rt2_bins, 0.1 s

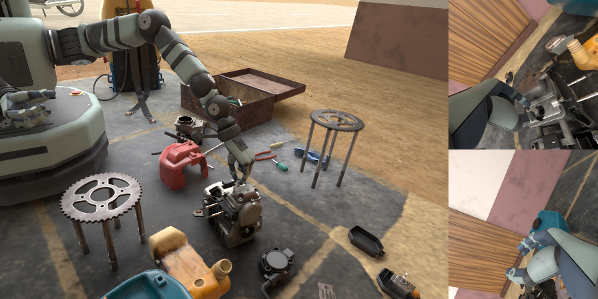R 473 110 422, 48 83 29, 86 -37 -37, 34, tips 13 16 105, 19 63 105, 6 62 105, -9 34 55. L 604 513 191, 1 -1 -100, -93 -36 -1, 2, tips 12 -29 103, 15 -51 105, 6 -38 53, -8 -35 48. Camera 1103 145 646, -73 46 -51, 50 86 6

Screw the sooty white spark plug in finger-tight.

0 128 128 128 128 128 128 149 128 128 128 128 128 128 128 128 128 128 128 128 128 128 128 128 128 168 239 128 128 128 128 128 128 128 128 128 128 128 128
